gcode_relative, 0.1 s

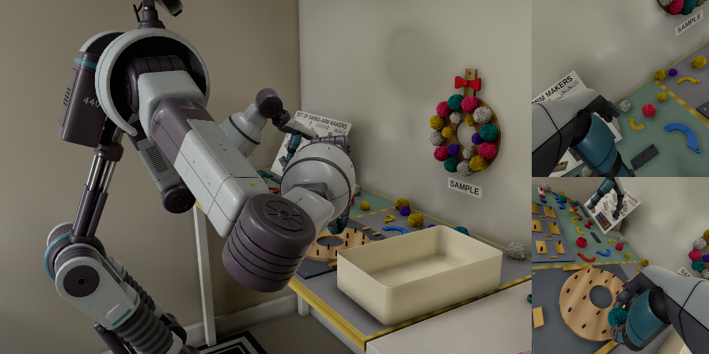R 485 -248 109, -1 0 -100, 79 62 0, 25, tips 22 36 153, 34 81 155, 9 81 154. L 641 173 152, 0 1 -100, -100 0 0, 119, tips 21 14 152, 30 -130 154, 6 -130 154. Base. Camera -213 -1273 620, 42 86 -29, 89 -45 -5

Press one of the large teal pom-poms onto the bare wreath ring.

T1 G91 G1 X-0.9 Y0.0 Z-11.0 A0.0 B0.0 C0.0 S10.2
